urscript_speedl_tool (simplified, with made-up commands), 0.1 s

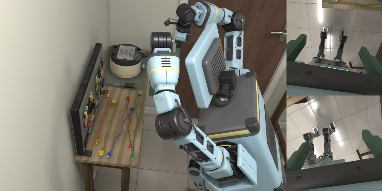R 238 810 1215, 0 100 0, 26 0 97, 110. L 102 767 892, 0 100 0, 26 0 97, 110. Base. Camera 1248, 5 68 73, 100 -7 0

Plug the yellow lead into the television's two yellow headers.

right: speedl(in_tool([0.000, 0.000, 0.000, 0.00, 0.00, 0.00]), a=5)
right: rq_move(0)
left: speedl(in_tool([0.000, 0.000, 0.000, 0.00, 0.00, 0.00]), a=5)
left: rq_move(0)
set_base([0.065, -0.165, 0.10])
